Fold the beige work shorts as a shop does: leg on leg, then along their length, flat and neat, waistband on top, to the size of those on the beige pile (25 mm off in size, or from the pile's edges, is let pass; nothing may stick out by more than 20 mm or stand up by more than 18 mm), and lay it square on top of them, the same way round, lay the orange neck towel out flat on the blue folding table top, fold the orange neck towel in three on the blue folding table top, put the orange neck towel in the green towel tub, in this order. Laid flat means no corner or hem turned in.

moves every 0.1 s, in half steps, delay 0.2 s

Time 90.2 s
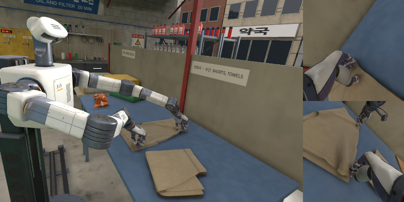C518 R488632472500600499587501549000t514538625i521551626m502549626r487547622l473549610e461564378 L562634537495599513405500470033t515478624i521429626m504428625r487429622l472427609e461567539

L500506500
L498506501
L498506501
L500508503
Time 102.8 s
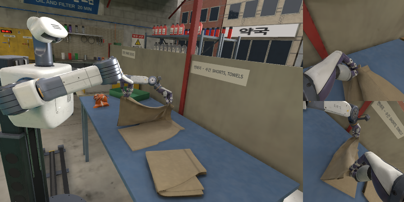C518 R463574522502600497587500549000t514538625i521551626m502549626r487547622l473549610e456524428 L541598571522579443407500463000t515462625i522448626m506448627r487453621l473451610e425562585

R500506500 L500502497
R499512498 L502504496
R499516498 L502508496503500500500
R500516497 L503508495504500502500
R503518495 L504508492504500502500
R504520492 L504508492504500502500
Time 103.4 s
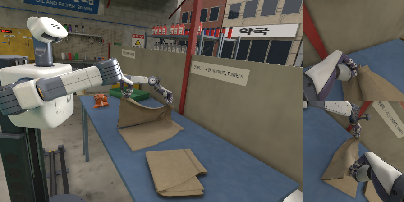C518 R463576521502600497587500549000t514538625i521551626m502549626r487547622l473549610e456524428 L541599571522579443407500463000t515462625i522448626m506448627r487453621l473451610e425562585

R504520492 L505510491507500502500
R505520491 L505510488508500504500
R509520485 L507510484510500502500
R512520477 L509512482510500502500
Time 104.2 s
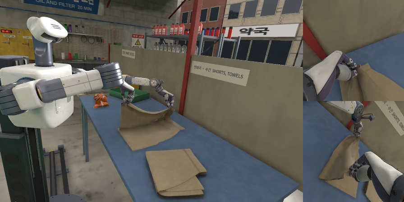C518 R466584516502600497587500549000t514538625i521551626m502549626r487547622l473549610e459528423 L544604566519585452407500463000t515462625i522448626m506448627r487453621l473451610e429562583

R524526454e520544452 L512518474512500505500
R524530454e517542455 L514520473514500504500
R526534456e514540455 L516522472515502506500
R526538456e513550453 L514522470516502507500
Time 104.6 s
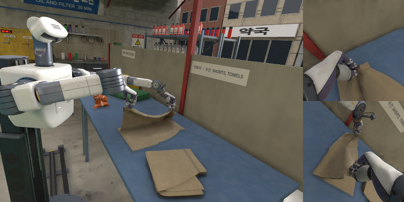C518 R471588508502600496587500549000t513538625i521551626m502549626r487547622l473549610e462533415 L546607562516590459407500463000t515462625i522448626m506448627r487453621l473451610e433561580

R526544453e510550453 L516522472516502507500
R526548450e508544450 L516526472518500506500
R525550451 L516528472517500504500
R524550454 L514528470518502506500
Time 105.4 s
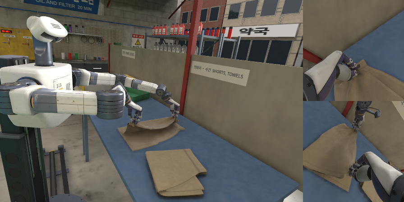C518 R481606489502600496587500549000t513538625i521551626m502549626r487547622l473549610e465548396 L552618551508598480406500465000t515462625i522448626m506448627r487453621l473451610e444562570

R518552465 L512528477521500506500
R517552468 L511528478521502506500
R514548473 L510526481518502506500
R514544476 L509526482515500506500
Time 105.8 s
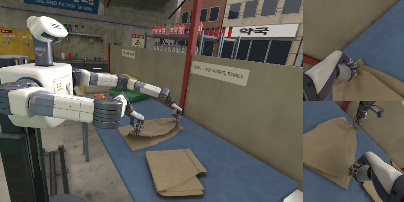C518 R485617482502600496587500549000t513538625i521551626m502549626r487547622l473549610e465554389 L554624546502600493406500466000t515462625i522448626m506448627r487453621l473451610e450563562

R509540480 L507524484514500504500
R509536482e498508491 L507520486511500504500
R507532486e499504496 L507518489511500504500
R508528488 L505516491508500504500
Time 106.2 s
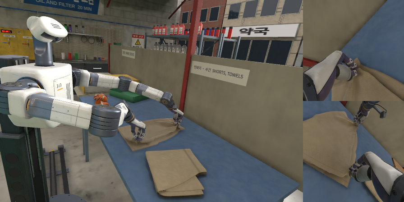C518 R487625477502600496587500549000t513538625i521551626m502549626r487547622l473549610e464558385 L556628544499600503406500466000t515462625i522448626m506448627r487453621l473451610e454564555

R505526491 L504514492508500504500
R502524490 L503512495507500502500
R501514494 L503508495
L502504499
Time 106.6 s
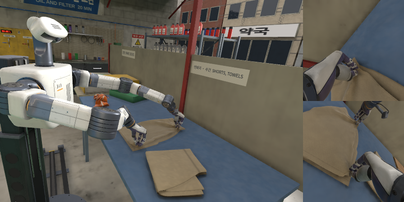C518 R489631475502600496587500549000t513538625i521551626m502549626r487547622l473549610e463560384 L557632542496599510406500466000t515462625i522448626m506448627r487453621l473451610e457566550

hold
hold
hold
hold
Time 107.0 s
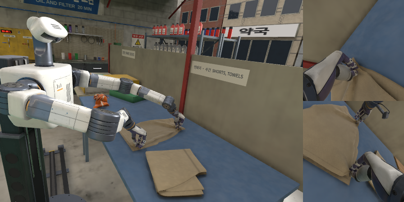C518 R489634474502600496587500549000t513538625i521551626m502549626r487547622l473549610e463561383 L557633541496599513406500467000t515462625i522448626m506448627r487453621l473451610e458566548

R498482504 L498486504497500500500
R494464508 L498472507496500498500
R490450510 L496462511493500498500
R490450510 L496460511490500498500
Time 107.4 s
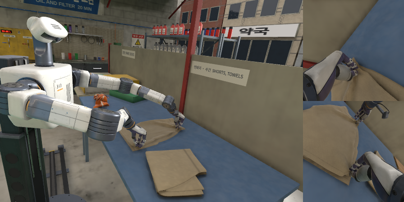C518 R489633474502600496587500549000t513538625i521551626m502549626r487547622l473549610e463560383 L557633541496599512406500467000t515462625i522448626m506448627r487453621l473451610e457566549

R492448509 L497458513490500498500
R490448510 L499460511489500496500
R492450509 L499460511489500496500
R492454509 L498464510488500495500
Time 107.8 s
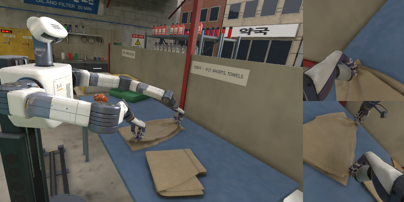C518 R487622476502600496587500549000t513538625i521551626m502549626r487547622l473549610e464555384 L556624543498600506406500467000t515462625i522448626m506448627r487453621l473451610e455562554

R492462506 L498470507488500495500
R495472504 L499478506488500495500
hold
R502500496 L502500499497500500500
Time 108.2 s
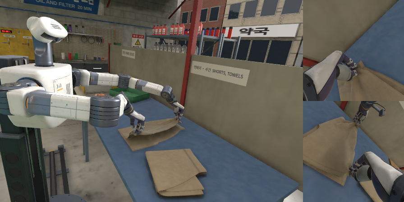C518 R486613478502600496587500549000t513538625i521551626m502549626r487547622l473549610e464549385 L556617545501600497406501466000t515462625i522448626m506448627r487453621l473451610e453560559

R504512492 L504510492501500502500
R507522486 L505518488505500503500
R510532484 L509526485508500504500
R510536481 L510530484508500504500
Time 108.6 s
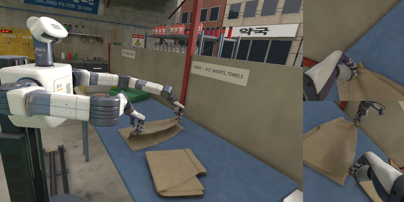C518 R486613477502600496587500549000t513538625i521551626m502549626r487547622l473549610e464549384 L557618544502600496406500467000t515462625i522448626m506448627r487453621l473451610e452560560

R509538482 L509530485507500502500
R509538485 L507528486507500502500
R505534491 L505526491507500502500
R504532492 L504524492508500504500
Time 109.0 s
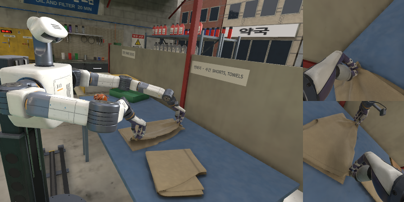C518 R488620473502600496587500549000t513538625i521551626m502549626r487547622l473549610e463552382 L558623541500600501406500466000t515462625i522448626m506448627r487453621l473451610e455562554

R502530493 L503522495510500502500
R503526495 L502520496508500501500
R502524496 L502518496507500502500
R502524499 L500518497505500503500
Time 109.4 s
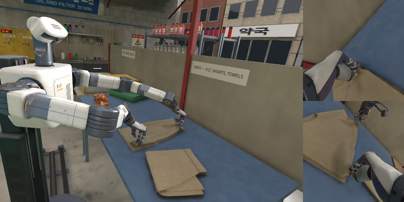C518 R489627472502600496587500549000t513538625i521551626m502549626r487547622l473549610e463556381 L559628540498600507406500466000t515462625i522448626m506448627r487453621l473451610e457564550

R502522499 L500518497505500503500
R502520499 L500516497506500501500
R502518499 L500512497506500501500
R500516500 L500510500
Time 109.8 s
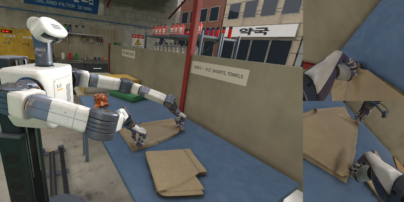C518 R489631471502600496587500549000t513538625i521551626m502549626r487547622l473549610e463559381 L559631540496599510406500466000t515462625i522448626m506448627r487453621l473451610e459565546

R500510500 L500506500
L500504500501500502500
hold
hold
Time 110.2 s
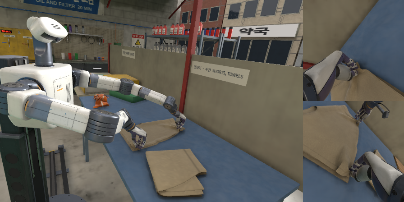C518 R489634471502600496587500549000t513538625i521551626m502549626r487547622l473549610e463561381 L559633540496599512406500466000t515462625i522448626m506448627r487453621l473451610e459566545

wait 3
R500502500 L500502500
L500504500
hold
R500502500 L500504500
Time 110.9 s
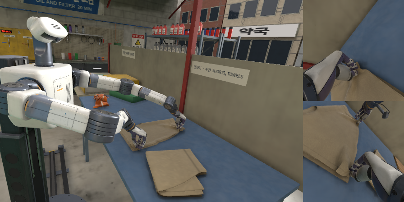C518 R489634471502600496587500549000t513538625i521551626m502549626r487547622l473549610e463561381 L559634540495599513406500466000t515462625i522448626m506448627r487453621l473451610e459566544

hold
R500504500 L498504501
hold
L500504503
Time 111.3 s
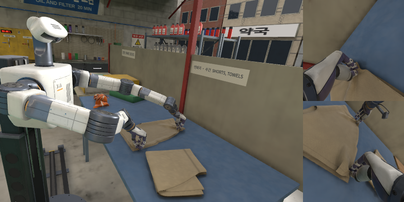C518 R489634471502600496587500549000t513538625i521551626m502549626r487547622l473549610e463561381 L559634540495599513406500466000t515462625i522448626m506448627r487453621l473451610e459567544

hold
L500502500
hold
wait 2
Rt506536482i497480490m502491495r500502500l499502500 Lt504465482i497519491m499511494r500498501l499497500
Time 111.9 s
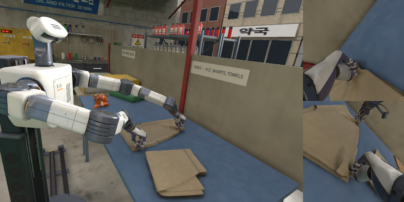C518 R489635471502600496587500549000t513538625i521551626m502549626r487547622l473549610e463561381 L559635540495599513406500466000t515462625i522448626m506448627r487453621l473451610e459567544

R497500500t504516493i499495497m501504498r500508500l498510501 L504500502t502486493i499502498m498498497r499488501l498490501
R495500497t502493499i499514500m501517500r499518500l498517501 L505500503t500511499i499485500m498483499r499479501l498478501
R493500495t501483500i500520500m502520500r499524501l500521500 L507502502t500520500i499481500m498479499r500478500l499477500
R495500497t501479501i499520499m502518500r500516500l501514499 L507502502t500523501i499481499m499482500r501486499l502484499
R495500497t500487500i500511499m501509499r501508499 L507500502t500513500m499492500r501492499
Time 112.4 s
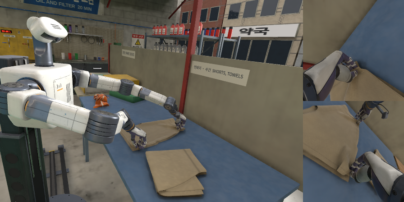C518 R489635471502600496587500549007t515537623i521558626m503560625r487560622l471563611e463561381 L560635540495599513406500466010t515464623i521440626m505438625r486437623l470435611e460567544

R495500497t500496500i500503500m500502500l501503499 L505500503t500503500i500496500l501497499
R495500497i500499500 L505500503
R495500497t500501500 L505500503
R495502497i500499500 L505502503
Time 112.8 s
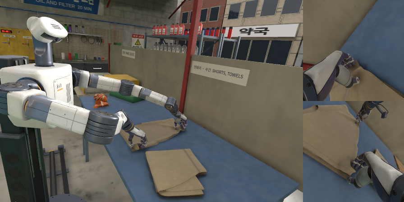C518 R488635470502600496587500549037t515521624i521573625m504573625r488572621l472573609e462561380 L561635541495599513406500466041t515482624i521425625m504425625r487426622l472424610e460567541

R495504497 L507504502
R493504498 L507504502
R495504497 L505502503
R496504498 L504502505
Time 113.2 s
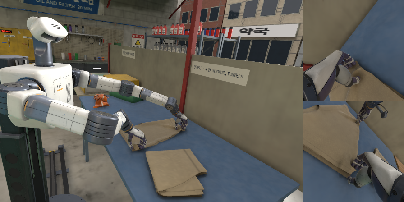C518 R486635470502600496587500549036t515521624i521572625m504572625r488572621l472574609e462562379 L562635541495599513406500466040t515481624i521426626m504425625r487425622l472423609e461568539

R500504500 L504504502
R500504500 L503504500
R500504500 L503504500
R500504500 L501504502
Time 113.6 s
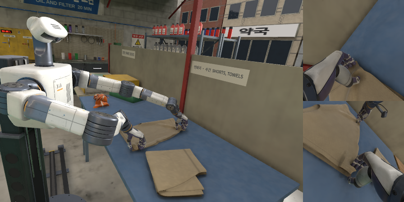C518 R486636469502600496587500549036t515521624i521572625m504572625r488572621l472574609e462562379 L563636542495599513406500466040t515481624i521426626m504426625r487425622l472423609e462568537

hold
hold
Lm501500500
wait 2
R499502498 Li500499499
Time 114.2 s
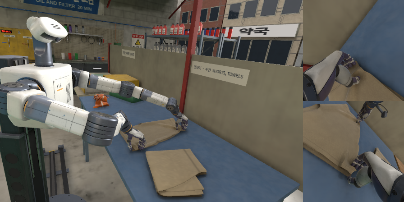C518 R486636469502600496587500549036t515521624i521572625m504572625r488572621l472574609e462563379 L563636542495599513406500466040t515481624i521426626m504426625r487425622l472423609e462569536

R493502495 Lt499499500
R488502492
R485502491 Lm499500500
R487502490i499498500 Lt500498500i500499501
R485502489
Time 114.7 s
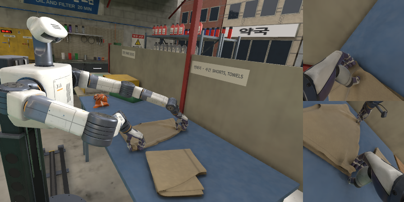C518 R485636469502600496587500549036t515521624i521573625m504572625r488572621l472574609e462563378 L563636542495599513406500466040t515481624i521426625m505426625r487425622l472423609e462569536

R485502489i499496500
R487504490i500495499 Lm500499500
R485504491i500494499
R485502491 Li501499500
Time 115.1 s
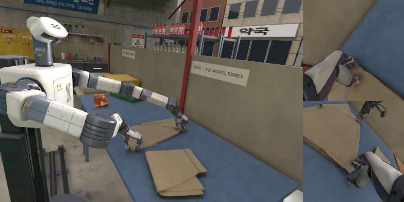C518 R482636467503600496587500549037t515521624i520575626m504572626r488572621l472574609e461563376 L563636542495599513406500466040t515481624i521426625m504426625r487425622l472423609e462569536

R485502489i500494499
R485502489
R485504489 Lm501500501
R484504490i500493499
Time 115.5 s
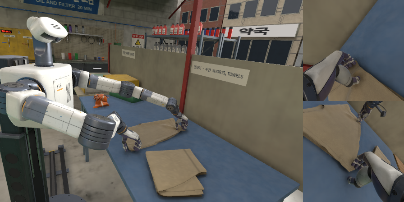C518 R479636465503600496587500549037t515521624i521574626m504573626r488572621l472574609e461563374 L563636542495599513406500466041t515482625i521425625m504425625r487425622l472423609e462569536

R488502492i500492499
Lt499497499i499500500
Ri500491499
hold
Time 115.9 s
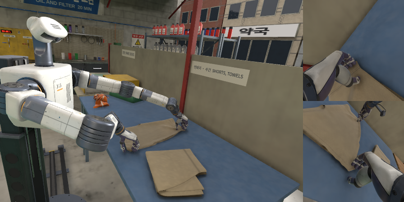C518 R477636463503600496587500549037t515521624i521574626m504572626r488572621l472574609e460563373 L563636542495599513406500466041t515482625i522425625m505426626r487425622l472423609e462569536

Ri500491498 Lt499497500m499499500
Rt500494500i499497499m500506500r500506500l500506500 L500500503t499503500i500493500m499492499r500494500l500494500
R499494498t500482500i499512500m500517500r500518500l500518499 L500492503t499516500i500481500m499480499r500485500l501487500
R499482498i499516500m500517500r500515501 L500482503499500498500t499518500i500479500m499479499r500485500
R500472500i499516499r500511500 L498472501t500516500i500490500m500490500
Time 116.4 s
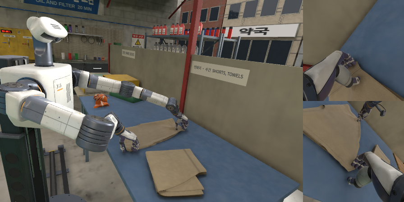C518 R476636463502600496587500549042t515518624i521574626m504575626r488576621l472578609e460563373 L563636542495599513406500466047t515484624i521421625m504421625r487422622l472419609e462569536

R501468502i500508499 L496468501497502500500t501505500i500501500m501500501l500497499
R501466502i500502500 L493468504497502500500t501499500m501504501
R503466503501500502500 L491466502496500498500t500496500m500503500
R502466506 L488466505t500497500
